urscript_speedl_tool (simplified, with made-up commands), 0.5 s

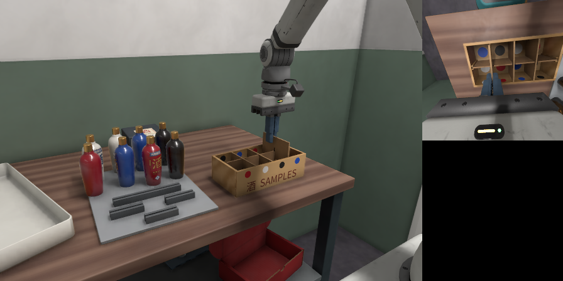R 165 263 763, 0 100 0, -87 0 -49, 2. Base. Camera 363, 0 33 94, 100 0 0

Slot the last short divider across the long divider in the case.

speedl(in_tool([0.000, -0.001, 0.066, 0.00, 0.00, 0.00]), a=5)
rq_move(255)
set_base([0.000, 0.000, 0.000])
